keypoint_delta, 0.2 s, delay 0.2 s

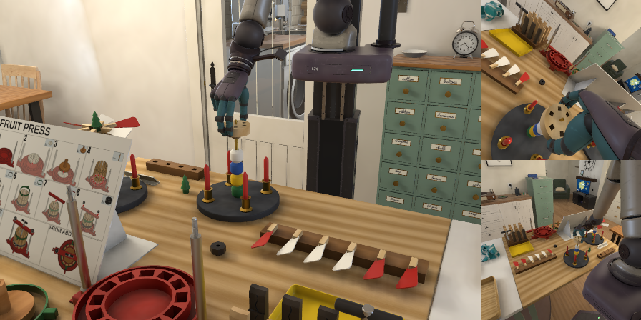R -22 325 1063, 0 100 0, -48 1 -88, 64, tips 15 7 125, 24 86 125, 6 86 125, -10 43 56, -22 42 51. Base. Camera 537, -1 36 93, 100 3 0

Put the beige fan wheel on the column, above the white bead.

R500505500493501486508500512t501523498i499488499m500489498r500499500l501500500
